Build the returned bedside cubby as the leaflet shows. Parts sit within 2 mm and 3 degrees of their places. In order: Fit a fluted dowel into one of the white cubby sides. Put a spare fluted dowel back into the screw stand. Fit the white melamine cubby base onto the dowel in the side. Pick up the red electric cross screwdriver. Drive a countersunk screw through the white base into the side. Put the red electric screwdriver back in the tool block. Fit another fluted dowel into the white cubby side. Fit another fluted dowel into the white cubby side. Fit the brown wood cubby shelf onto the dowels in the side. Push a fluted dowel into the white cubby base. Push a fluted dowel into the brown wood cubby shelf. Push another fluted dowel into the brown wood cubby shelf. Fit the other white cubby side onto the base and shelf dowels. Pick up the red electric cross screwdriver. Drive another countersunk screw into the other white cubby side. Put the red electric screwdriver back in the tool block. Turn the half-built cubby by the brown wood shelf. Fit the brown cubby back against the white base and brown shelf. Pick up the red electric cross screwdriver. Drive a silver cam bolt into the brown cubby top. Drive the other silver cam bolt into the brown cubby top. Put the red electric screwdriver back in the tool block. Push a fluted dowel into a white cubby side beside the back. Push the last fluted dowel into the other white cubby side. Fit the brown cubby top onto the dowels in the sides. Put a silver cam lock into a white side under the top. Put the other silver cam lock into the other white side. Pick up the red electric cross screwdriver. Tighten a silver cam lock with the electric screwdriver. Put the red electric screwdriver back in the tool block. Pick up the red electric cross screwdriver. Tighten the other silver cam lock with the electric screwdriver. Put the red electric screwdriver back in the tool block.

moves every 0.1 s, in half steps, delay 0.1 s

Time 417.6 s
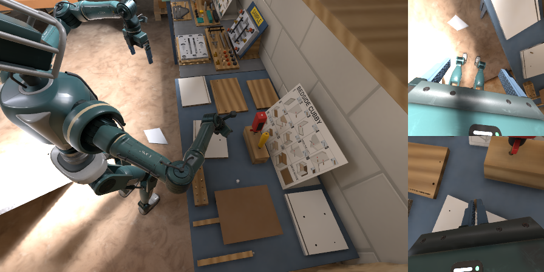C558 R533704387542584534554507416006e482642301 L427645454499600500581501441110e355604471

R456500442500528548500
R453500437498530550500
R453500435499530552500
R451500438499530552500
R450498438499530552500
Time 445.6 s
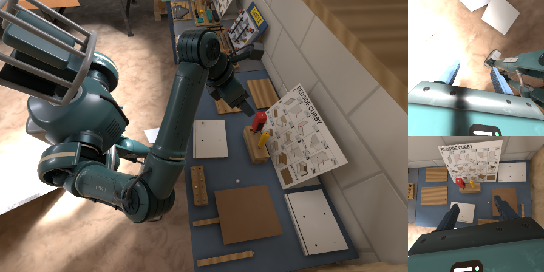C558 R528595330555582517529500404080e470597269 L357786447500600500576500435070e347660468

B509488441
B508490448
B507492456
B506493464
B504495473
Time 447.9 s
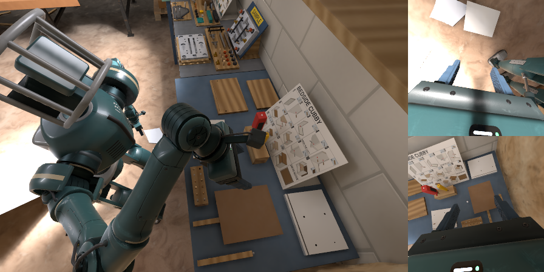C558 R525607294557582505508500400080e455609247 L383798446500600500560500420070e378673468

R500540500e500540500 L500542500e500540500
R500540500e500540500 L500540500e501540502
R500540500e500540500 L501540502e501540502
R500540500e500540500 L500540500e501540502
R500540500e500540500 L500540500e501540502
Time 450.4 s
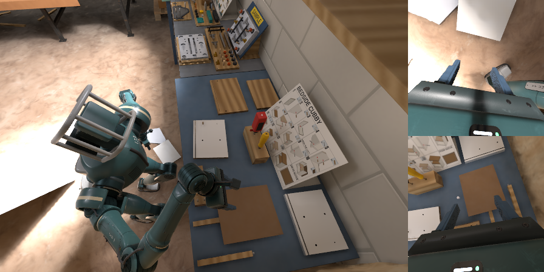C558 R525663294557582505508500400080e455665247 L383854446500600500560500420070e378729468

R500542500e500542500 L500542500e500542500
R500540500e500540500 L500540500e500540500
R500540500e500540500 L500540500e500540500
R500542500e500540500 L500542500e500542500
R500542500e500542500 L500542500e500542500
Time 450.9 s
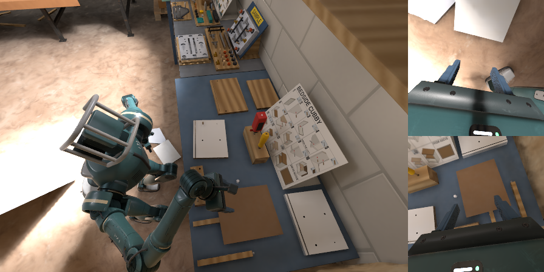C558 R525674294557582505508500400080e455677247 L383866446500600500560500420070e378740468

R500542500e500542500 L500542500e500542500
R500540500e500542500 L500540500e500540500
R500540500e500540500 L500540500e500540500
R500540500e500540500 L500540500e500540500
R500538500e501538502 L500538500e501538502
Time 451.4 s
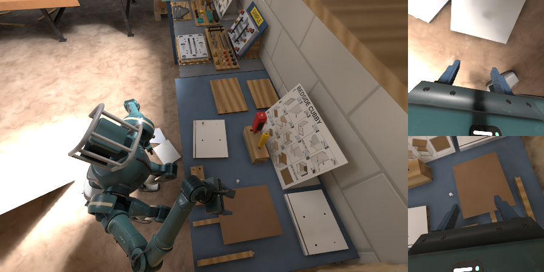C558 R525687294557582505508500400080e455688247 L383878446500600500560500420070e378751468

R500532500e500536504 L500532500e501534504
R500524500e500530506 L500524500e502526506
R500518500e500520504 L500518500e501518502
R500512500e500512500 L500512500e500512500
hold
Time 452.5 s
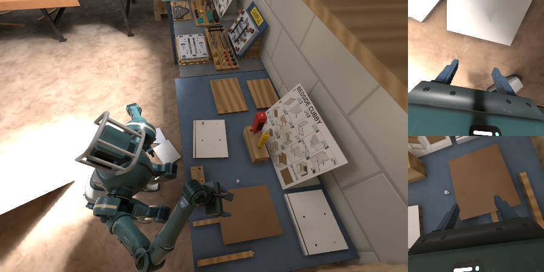C558 R525693294557582505508500400080e455695248 L383888446500600500560500420091e378762467

L514572503
L514578503
L514580503
L514576503
L514566503
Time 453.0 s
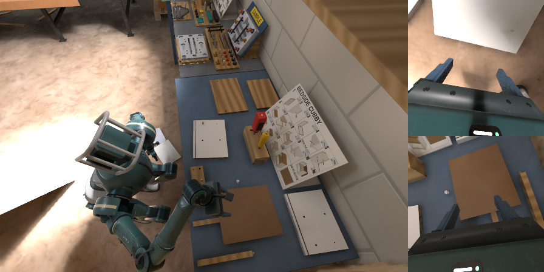C558 R525693294557582505508500400080e455695248 L387907446500600500560500420100e383780456

L512552502
L505532502
L502514499
L500504500
hold
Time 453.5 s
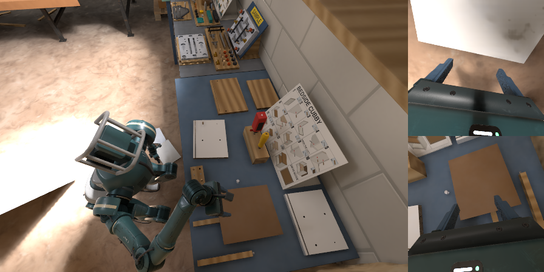C558 R525693294557582505508500400080e455695248 L389917447500600500560500420100e387787451

hold
hold
L501506502
L501512502
L503524501
L503532503500498500500
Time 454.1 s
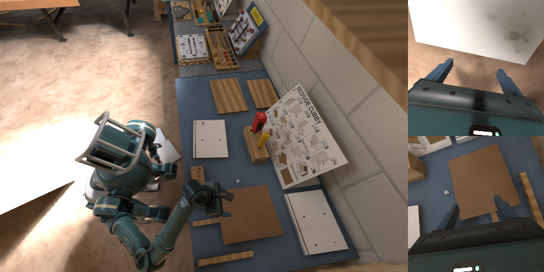C558 R525693294557582505508500400080e455695248 L389920447500600500560500420100e389790448

L506532504
L509524507
L514514509
L518504512
L522500513
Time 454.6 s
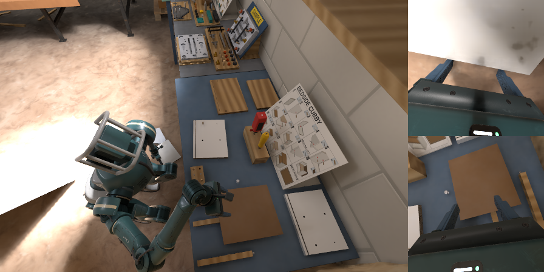C558 R525693294557582505508500400080e455695248 L392925449500600500560500420100e395795442

L525500514502500499500
L527500513
L527500513
L527500513
L526500511
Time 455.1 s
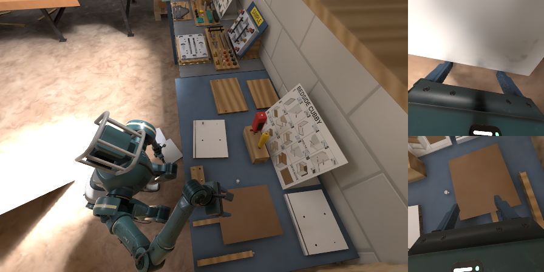C558 R525693294557582505508500400080e455695248 L398925452500600500561500420100e401796443

L526500511
L526500511
L526500511
L526500511
L524500512
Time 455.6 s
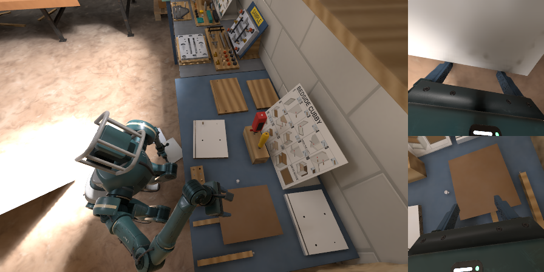C558 R525693294557582505508500400080e455695248 L405925455500600500560500420100e407796444

L524500512
L523500508
L517500506
L510500504
hold
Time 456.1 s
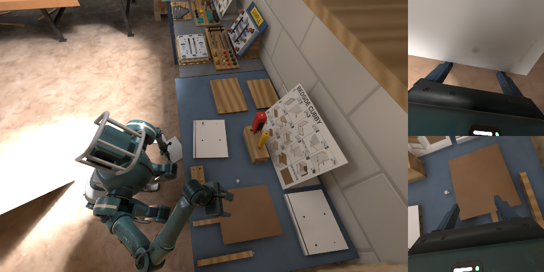C558 R525693294557582505508500400080e455695248 L410925457500600500560500420100e411796443

hold
L500500500
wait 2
L499500498 B500501500
L498500494 B500503500
L497500488 B500506500
L495500483 B501508500
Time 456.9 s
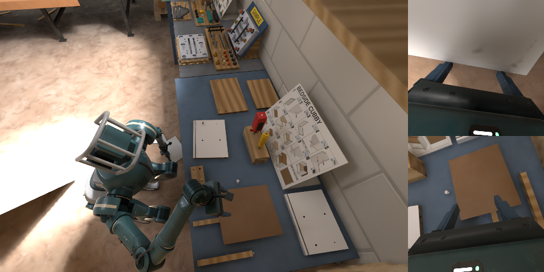C558 R525693295557582505508500400080e455695249 L410925457500600500560500420100e411796445

L495500476 B501511500
L494500474 B501513500
L494502474 B501514500
L495500472 B502514500
L495500472 B502514500
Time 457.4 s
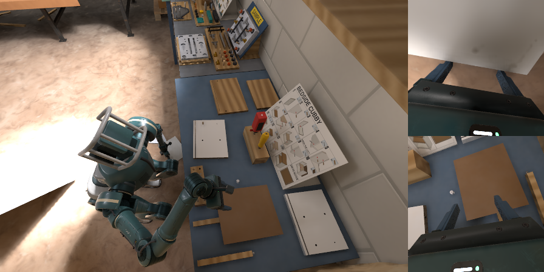C558 R527693302557582505508500400080e457695256 L410925457500600500560500420100e410795453

L495500476 B501513500
L496502478 B501511500
L497500482 B501509500
L497500488 B501506500
L498500494
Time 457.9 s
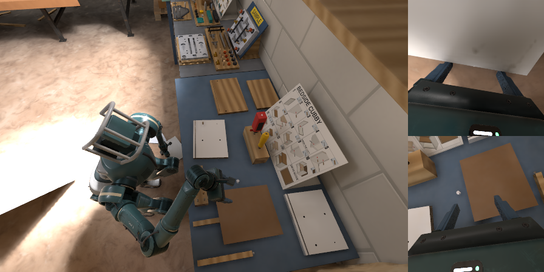C558 R528693308557582505508500400080e458695261 L410925458500600500560500420100e410795459

hold
hold
hold
hold
L503500501
L508500503501500497500
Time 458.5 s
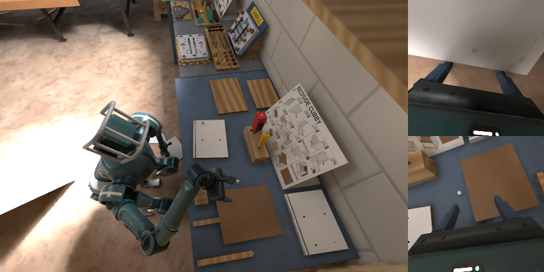C558 R528693308557582505508500400080e458695261 L410925457500600500560500420100e410795459

L516500507504500494500
L521500509506500493500
L524500512506500493500
L525500514505500491500
L526500511505500491500
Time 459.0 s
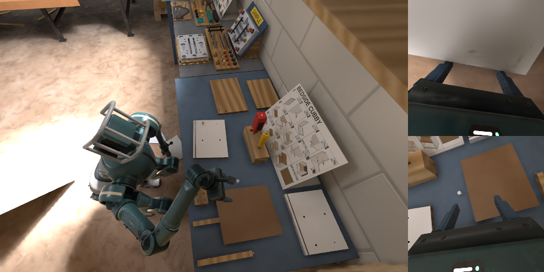C558 R528693308557582505508500400080e458695261 L416925460507600505560500420100e407795458

L526500511505500491500
L527500513505500491500
L524500512508500493500
L525500509506500493500
L523500510505500491500
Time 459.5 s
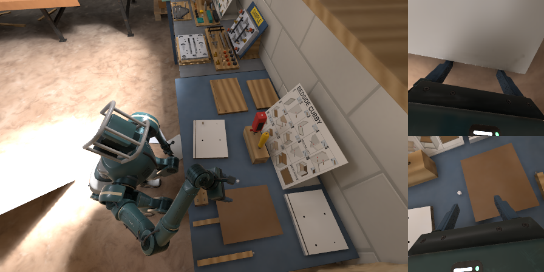C558 R528693308557582505508500400080e458695261 L424925464514598511560500420100e405797455

L519500510
L509500505503500497500
hold
hold
hold
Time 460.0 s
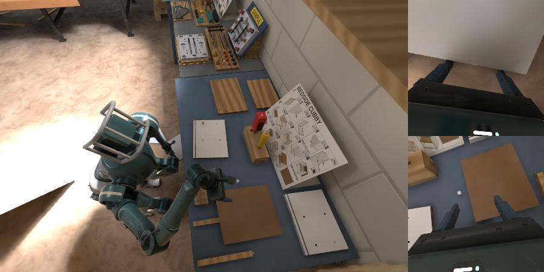C558 R528693308557582505508500400080e458695261 L425925465517598513560500420100e404798453

L502500499
L504500499500498500500
L507500495500496500500
L508498493500494500500
L508498493502494499500
L509500494502494499500
L509500494500492500500
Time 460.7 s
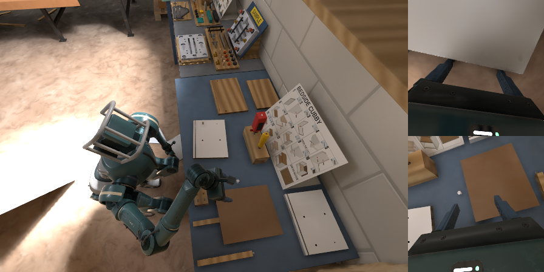C558 R528693308557582505508500400080e458695261 L426925462516598513563500423100e405798453

L509500494500492500500
L505500496502494499500
L504500499
L503498501
hold
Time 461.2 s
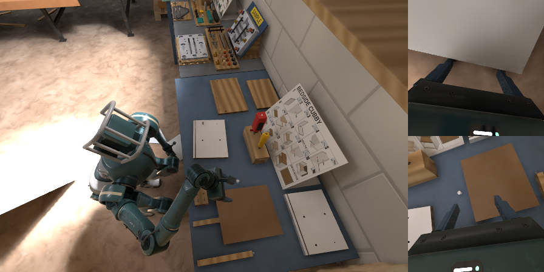C558 R528693308557582505508500400080e458695261 L428925461515598514566500425100e405798453

hold
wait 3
L501498502503498501500
L501496502503498503500
L501496502503498503500
hold
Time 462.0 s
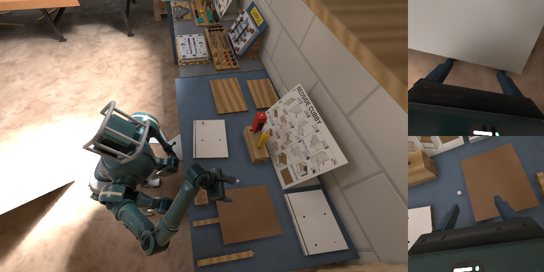C558 R528693308557582505508500400080e458695261 L428925461514598516567502426100e406797454

L501498502
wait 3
L501500504
hold
L504500505502498499500
L507500506
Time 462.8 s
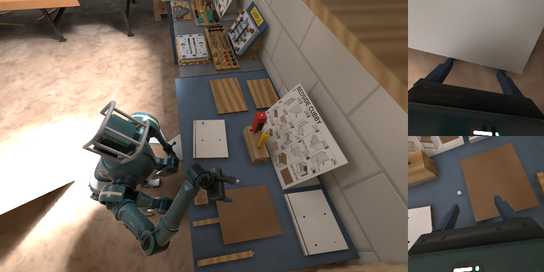C558 R528693308557582505508500400080e458695261 L428925461513598516567503426100e406797455

L507500506
L507500506
hold
hold
L506498509502500499500
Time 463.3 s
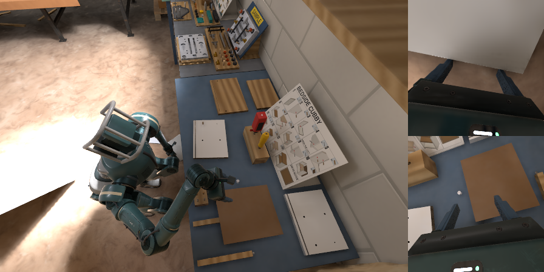C558 R528693308557582505508500400080e458695261 L428925461513598516567503426100e406797455

hold
L507498506
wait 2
L507500508
L507500508504500499500
L510500509504500500500
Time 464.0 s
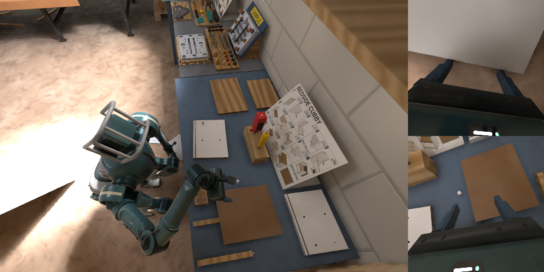C558 R528693308557582505508500400080e458695261 L428925461513598517567504426100e406797454

L511500511504500500500
L511500513506500500500
L511496513
L511488513506500498500
L510480513
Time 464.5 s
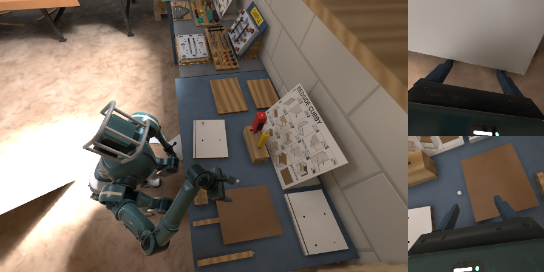C558 R528693308557582505508500400080e458695261 L428924461511598519567507426100e407797455

L511476513505502496500
L511474513506502493500
L511472513506502493500e489482526
L501474502503502497500
L501474502503502497500
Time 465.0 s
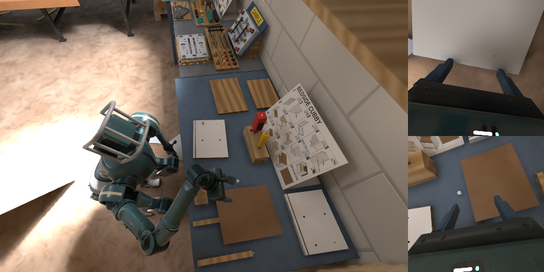C558 R528693308557582505508500400080e458695261 L430917463515596522566507425100e403792462

L503476501
L503476503501502497500
L506476504503502497500
L504476505503502497500
L506476504
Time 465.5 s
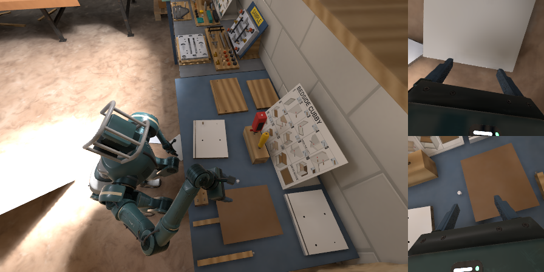C558 R528693308557582505508500400080e458695261 L431911464517596524565507425100e400788467

L504480505501500497500
L503486503501500497500
L501492504
hold
hold
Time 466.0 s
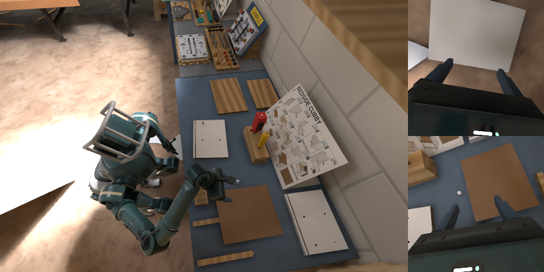C558 R528693308557582505508500400080e458695261 L432907465519595524565506424100e399785470

hold
L500500500500504500480
L500500500503510501500
L499502503506522504500
L501504502507532508500
L499504503508538510500
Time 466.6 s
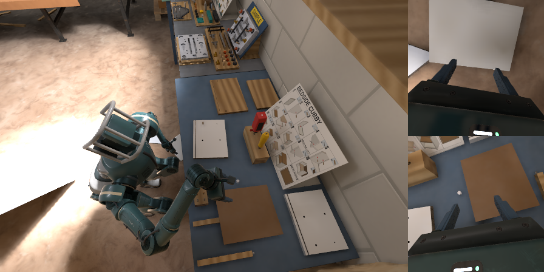C558 R528693308557582505508500400080e458695261 L431908465520595525556510417080e401785470

L500502504510544509500
L500502504510546509500
L500504504511544511500e521498504
L499504503511544511500
L499502503510546509500
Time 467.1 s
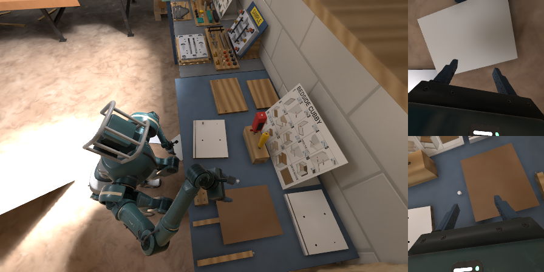C558 R528693308557582505508500400080e458695261 L431909466522594525512523403080e405785471

L499502503510546509500
L500504504510544509500
L500504504511544511500
L500504504511544511500
L501504504510544509500
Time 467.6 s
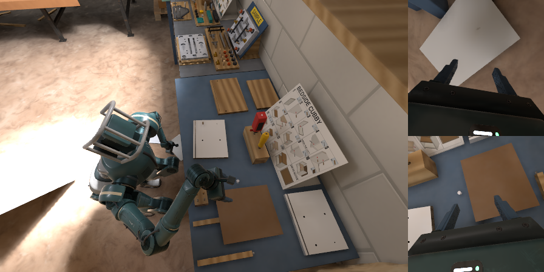C558 R528693308557582505508500400080e458695261 L431910467524594524469531410080e408785471

L499504503510546509500e518500502
L499504503510544509500
L499504503510542509500
L499510503509534507500
L501518504507524506500
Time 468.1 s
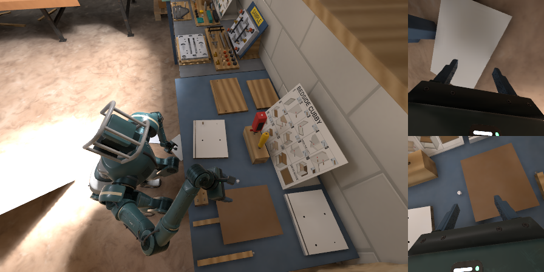C558 R528693308557582505508500400080e458695261 L431911468526594523435534432080e412786471

L505526502503514503500
L504532505
L506532504
L506530504
L505522502
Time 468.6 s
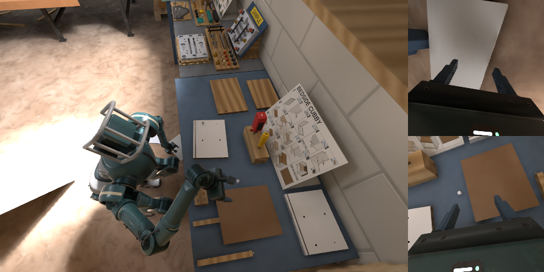C558 R528693308557582505508500400080e458695261 L432918469526594522430534437080e412793462

L501512502
L501504502
hold
hold
L500502500
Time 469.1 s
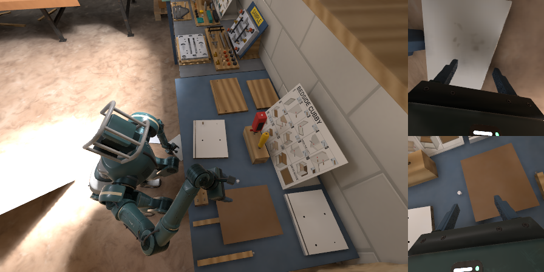C558 R528693308557582505508500400080e458695261 L432921469526594523430534437080e413794460

L501504502
L503508503
L506510504501500502500
L506510504
L506510504
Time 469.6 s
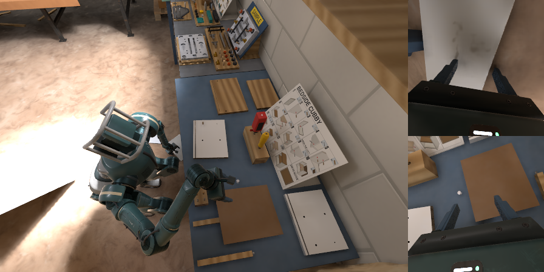C558 R528693308557582505508500400080e458695261 L433923470525594523430534437080e413796457

L505508502
L505508502
hold
hold
L508506503
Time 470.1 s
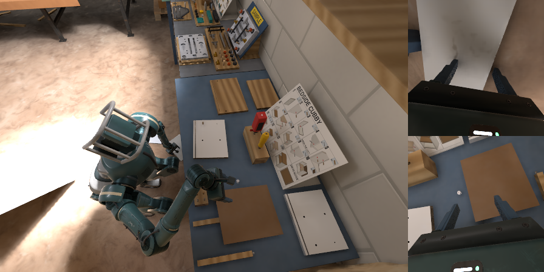C558 R528693307557582505508500400080e458695261 L433923470523595521429531436080e414796457

L509506505
L514506509
L519506514
L524504518
L528504521
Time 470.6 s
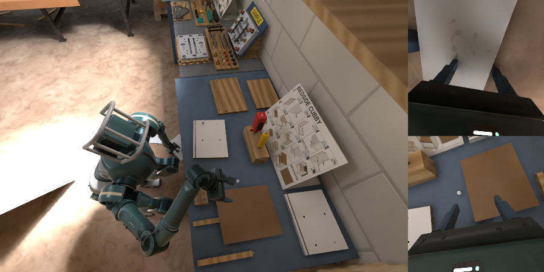C558 R528693307557582505508500400080e458695261 L434924470520596517428527435081e415796457

L531502524
L533502528
hold
L499502498500500500500
hold
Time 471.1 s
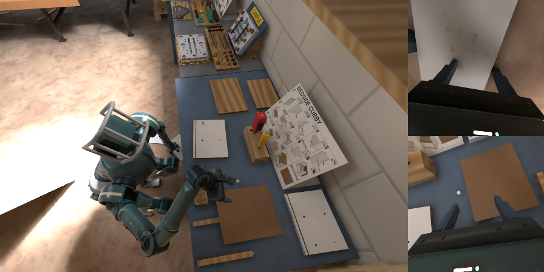C558 R528693307557582505508500400080e458695261 L433924471518597515428524435080e416796458

R501498502
hold
hold
hold
L504500494
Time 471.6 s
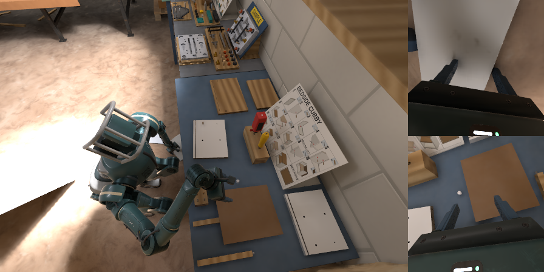C558 R528693308557582505508500400080e458695261 L433924471519597517428526435080e416796457

L504496494
L503494497
L500494504
L500496504498500501520
L499498507
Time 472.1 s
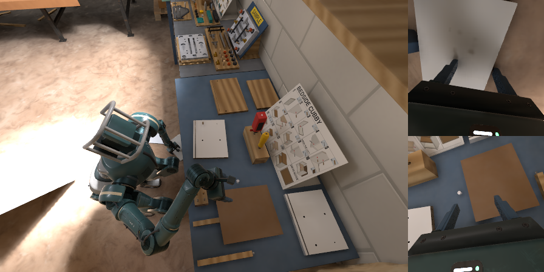C558 R528693308557582505508500400080e458695261 L434923471519597516428525435085e416795460

L500498511
L500498511
L499500509
L500500504
hold
